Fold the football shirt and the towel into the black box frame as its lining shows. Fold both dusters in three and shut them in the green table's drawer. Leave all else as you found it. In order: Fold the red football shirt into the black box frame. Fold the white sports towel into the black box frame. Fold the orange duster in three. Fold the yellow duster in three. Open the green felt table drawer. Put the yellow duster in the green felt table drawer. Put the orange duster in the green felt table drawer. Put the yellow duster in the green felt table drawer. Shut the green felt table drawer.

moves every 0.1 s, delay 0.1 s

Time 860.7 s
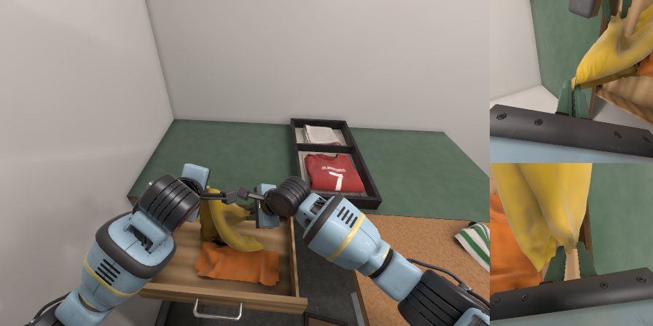C542 R505644353459583537495457590020e581604277 L476607347506565576474575439002e424618268 E505542

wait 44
R500500500500500500510
hold
hold
hold
R501499499
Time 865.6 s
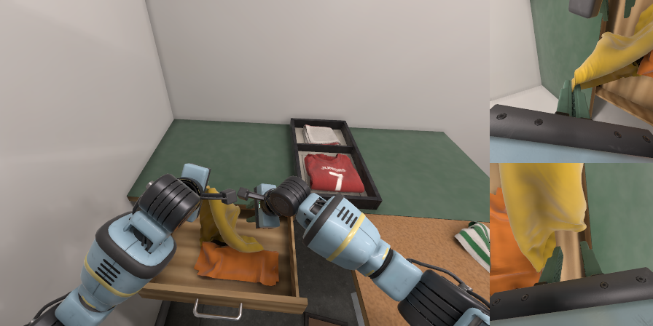C542 R505644353459583537495457590030e581604277 L476607347506565576474575439002e424618268 E505542

R505496496
R509493494
R511492493500500500503
R511492492500500500504
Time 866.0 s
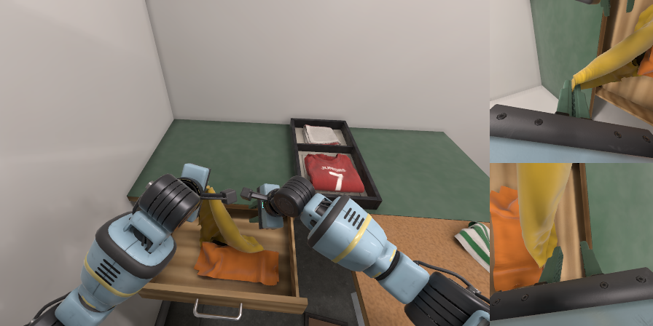C542 R508642350459583537495457590033e585604276 L476607347506564576474575439002e424618268 E505542

R510492492
R510492493500500501500
R506495493499503504500
R501499493497506507500
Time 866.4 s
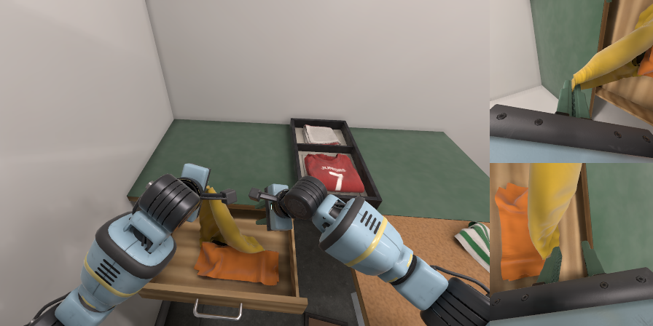C542 R512638347458582538498457590034e590604273 L476607347506565576474575439002e424618268 E505542

R499501493497508509500
R499500494497508509500
R499501493497507509500
R498500494497508510503
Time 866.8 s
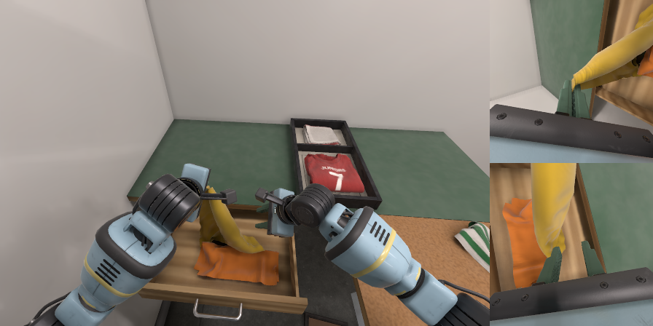C542 R511639344451578539513463592034e591608268 L476607347506565576474575439002e424618268 E505542

R498500494497508510500
R499500494497508509500
R499501493497508509500
R499500493498507509500
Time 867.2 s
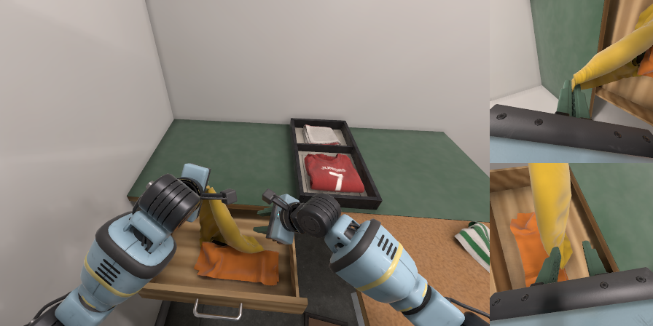C542 R511639341445573542530470591037e592612262 L476607347506565576474575439002e424618268 E505542

R499500494498507509500
R499500494497508509500
R499501494497508509500
R499500494497508509500
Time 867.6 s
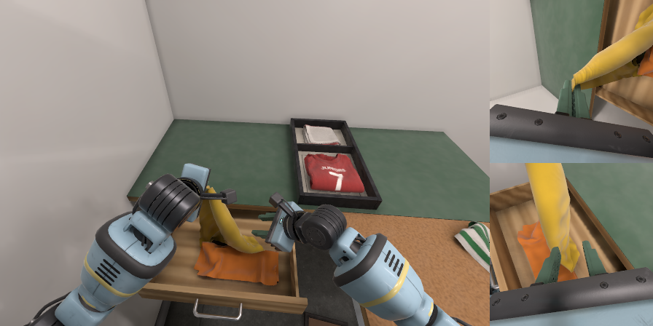C542 R510639339441566545543479588037e592616255 L476607347506565576474575439002e424618268 E505542

R500500493497507509500
R500500494497507509503
R499501494497508509500
R499500494497508509500
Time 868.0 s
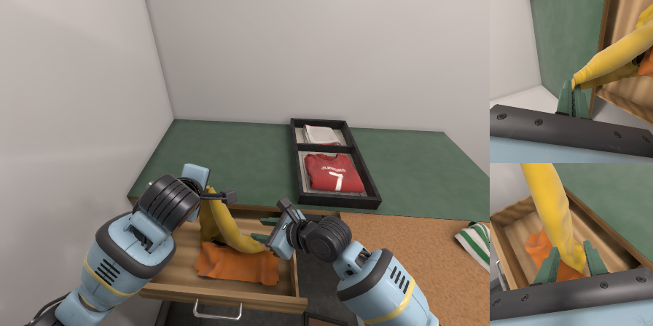C542 R510639336437560549555490583040e592620249 L476607347506565576474575439002e424618268 E505542

R499500494497508509500
R500499495498507509500
R500501496499504506500
hold
